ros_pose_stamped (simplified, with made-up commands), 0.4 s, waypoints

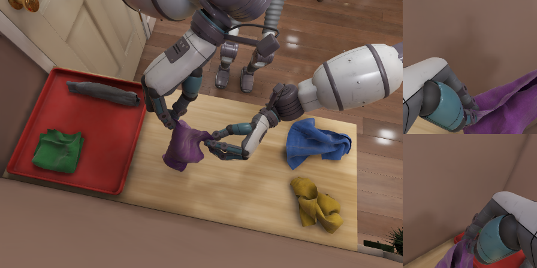R 819 -241 335, 33 3 -94, 47 -87 14, 0, tips 19 61 149, 31 70 156, 5 63 154. L 811 -153 150, 12 -97 -22, -99 -13 1, 0, tips 20 -50 153, 30 -62 155, 5 -60 153. Base. Camera 980 -177 765, -29 -1 -96, -14 99 3
right_pose: {position: {x: 0.8187, y: -0.2411, z: 0.3346}, orientation: {x: 0.952, y: 0.254, z: 0.166, w: 0.031}}
right_gripper: {position: 0.0000}
right_thumb: {thumb_x: 0.0192, thumb_y: 0.0613, thumb_z: 0.1490}
right_index: {index_x: 0.0313, index_y: 0.0703, index_z: 0.1561}
right_middle: {middle_x: 0.0052, middle_y: 0.0630, middle_z: 0.1541}
left_pose: {position: {x: 0.8114, y: -0.1533, z: 0.1499}, orientation: {x: 0.587, y: -0.514, z: 0.468, w: 0.414}}
left_gripper: {position: 0.0000}
left_thumb: {thumb_x: 0.0204, thumb_y: -0.0499, thumb_z: 0.1535}
left_index: {index_x: 0.0304, index_y: -0.0624, index_z: 0.1549}
left_middle: {middle_x: 0.0053, middle_y: -0.0601, middle_z: 0.1530}
base: {forward: 0.0000, left: 0.0000, turn_left: 0.000}

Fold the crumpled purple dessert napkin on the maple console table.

right_pose: {position: {x: 0.8159, y: -0.2436, z: 0.3332}, orientation: {x: 0.942, y: 0.292, z: 0.160, w: 0.031}}
right_thumb: {thumb_x: 0.0251, thumb_y: 0.0830, thumb_z: 0.1379}
right_index: {index_x: 0.0288, index_y: 0.0441, index_z: 0.1436}
right_middle: {middle_x: 0.0067, middle_y: 0.0537, middle_z: 0.1486}
left_pose: {position: {x: 0.8027, y: -0.1487, z: 0.1576}, orientation: {x: 0.574, y: -0.535, z: 0.448, w: 0.427}}
left_thumb: {thumb_x: 0.0258, thumb_y: -0.0858, thumb_z: 0.1369}
left_index: {index_x: 0.0282, index_y: -0.0368, index_z: 0.1433}
left_middle: {middle_x: 0.0066, middle_y: -0.0514, middle_z: 0.1482}
